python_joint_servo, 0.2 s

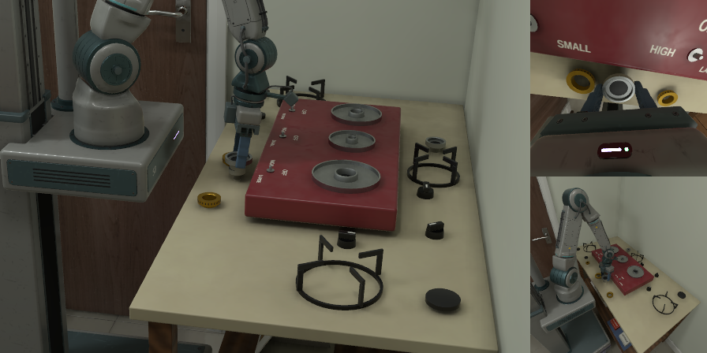R joints -37 23 -32 143 23 27 -30, 332 33 873, -12 -4 -99, 25 -97 1, 56. Torso joints 522. Base. Camera 597 -1652 1627, -11 90 -42, 99 14 3
arm.servo_j([-0.641, 0.393, -0.555, 2.501, 0.407, 0.465, -0.522])
arm.gripper.move(0.056)
torso.move(0.522)
base.move(0.000, 0.000, 0.000)

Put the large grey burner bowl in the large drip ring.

arm.servo_j([-0.643, 0.392, -0.556, 2.500, 0.405, 0.467, -0.520])
arm.gripper.move(0.046)
